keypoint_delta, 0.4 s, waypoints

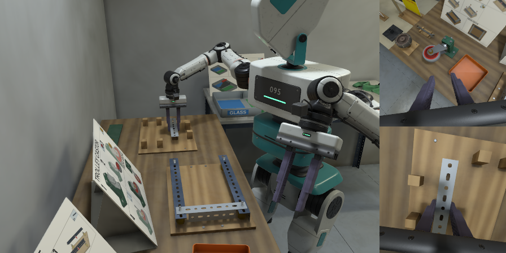R -91 686 1523, 0 100 0, -99 0 -10, 35. L 214 458 611, -32 87 -39, -77 0 64, 43. Base. Camera 728, -1 41 91, 100 2 0

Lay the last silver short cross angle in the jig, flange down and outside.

R500477498465500497534500504 L500500500 B500500500
